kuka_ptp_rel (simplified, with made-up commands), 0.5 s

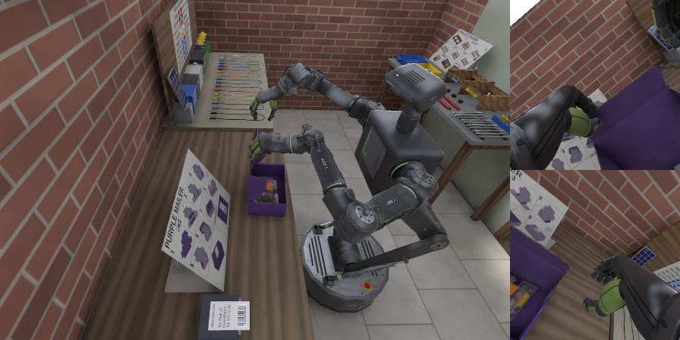R joints 103 40 -70 102 68 -96 60, 528 -163 294, 10 1 -100, 99 -5 10, 45, tips 15 17 124, 21 76 125, 4 77 125, -12 77 122, -28 79 109. L joints 99 37 -82 115 35 -72 73, 562 58 277, 56 -11 -82, -81 17 -57, 0, tips 16 -39 124, 21 -52 126, 4 -51 124, -13 -49 121, -28 -50 109. Torso joints 305. Base. Camera 596 815 905, -4 -73 -68, -100 1 4

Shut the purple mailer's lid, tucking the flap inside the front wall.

R: PTP_REL {A1 1.11, A2 -8.00, A3 -2.59, A4 -7.91, A5 1.16, A6 -0.72, A7 1.18}
L: PTP_REL {A1 -11.04, A2 2.96, A3 -4.95, A4 8.51, A5 -36.76, A6 0.00, A7 14.22}
